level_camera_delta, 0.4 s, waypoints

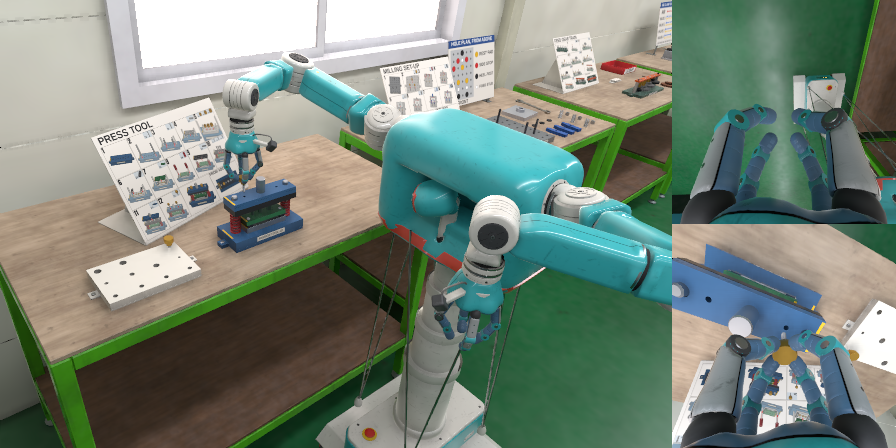R -196 615 1196, 0 100 -1, -95 0 -30, 17, tips 0 -14 122, 16 0 123, 0 16 122, -15 0 122. L 252 588 626, -1 100 -1, -99 -1 14, 26, tips 0 20 123, 19 0 123, 0 -19 123, -19 0 123. Base. Camera 801, 4 53 85, 100 -7 0

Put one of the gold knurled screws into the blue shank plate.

R500506500498499501486t500526481i463500469m500463469r535500470 L500499500499500501499t500499500i500500500m500500500r500500500 B500500500
